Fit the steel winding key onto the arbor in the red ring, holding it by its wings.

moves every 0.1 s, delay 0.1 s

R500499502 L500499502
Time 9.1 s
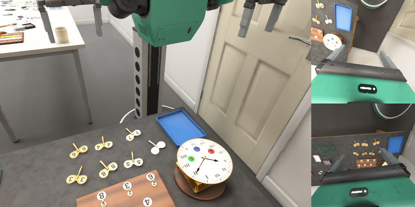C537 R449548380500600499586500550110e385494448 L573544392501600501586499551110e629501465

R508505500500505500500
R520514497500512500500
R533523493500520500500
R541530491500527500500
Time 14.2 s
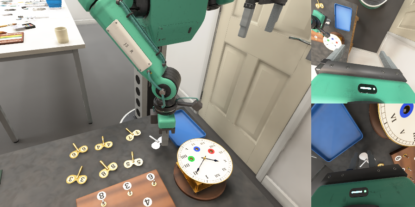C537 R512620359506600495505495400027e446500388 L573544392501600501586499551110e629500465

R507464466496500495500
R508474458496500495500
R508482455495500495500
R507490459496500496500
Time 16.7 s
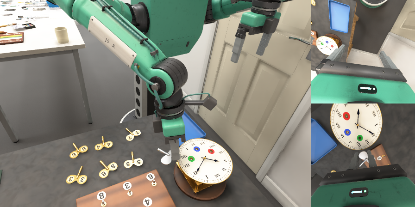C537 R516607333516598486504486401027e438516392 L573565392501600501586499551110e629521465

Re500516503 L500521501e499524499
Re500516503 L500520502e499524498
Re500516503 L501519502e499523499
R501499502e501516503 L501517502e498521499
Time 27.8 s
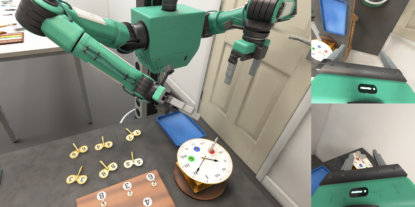C537 R533593358573498432453427451060e419537399 L573581392501600501586499551110e629538465

done
